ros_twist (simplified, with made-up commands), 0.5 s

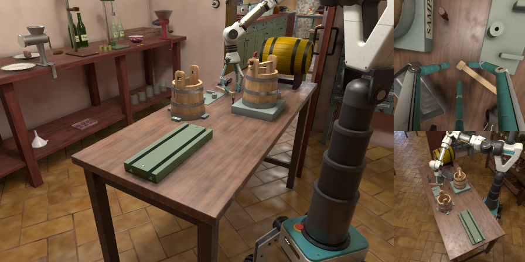R 164 -674 32, -6 16 -99, 34 -92 -17, 56, tips 0 -34 200, 30 17 200, -30 18 200. Base. Camera 749 685 517, -24 -86 -45, -96 26 0

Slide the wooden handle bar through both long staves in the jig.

twist: {linear: {x: 0.026, y: 0.010, z: -0.023}, angular: {x: 0.04, y: 0.02, z: -0.20}}
gripper: {position: 0.046}
thumb: {thumb_x: 0.000, thumb_y: 0.010, thumb_z: 0.000}
index: {index_x: -0.011, index_y: -0.006, index_z: 0.000}
middle: {middle_x: 0.009, middle_y: -0.005, middle_z: 0.000}
cmd_vel: {linear: {x: 0.000, y: 0.000}, angular: {z: 0.000}}
